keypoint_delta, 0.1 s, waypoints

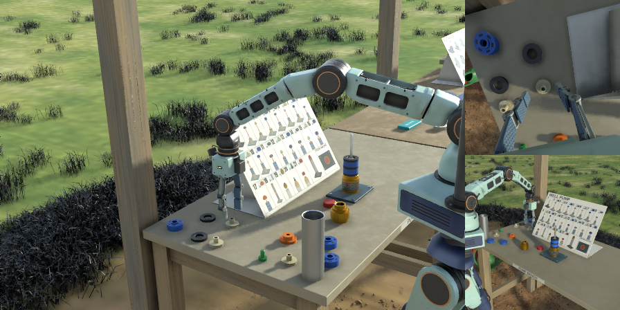R -41 794 1653, -1 100 0, 58 1 81, 66. Base. Camera 1656, -2 35 94, 100 4 0

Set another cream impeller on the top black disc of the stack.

R501526501500500500499500500 B500501500
